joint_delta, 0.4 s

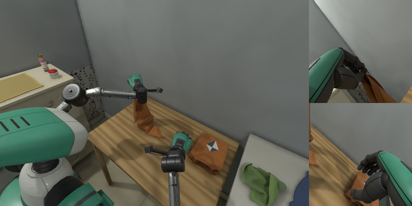R joints 120 96 -81 130 79 -50 27, 523 -293 225, 41 12 -91, 88 23 42, 48, tips 15 15 125, 21 78 125, 4 78 125, -12 79 122, -27 81 109. L joints 134 3 -103 67 38 -114 93, 675 99 333, 41 57 -71, -42 -58 -70, 0, tips 16 -51 120, 25 -58 126, 5 -53 124, -12 -49 122, -28 -52 109. Torso joints 127. Base. Camera 114 -447 812, 63 46 -63, 60 -80 3

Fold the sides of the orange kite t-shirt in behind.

R497484501500487470523501t500500500i500501500m500500500r500500500l500500500 L508565478614531494557500t504479487i495523490m500507496l500499500 T501 B500500500
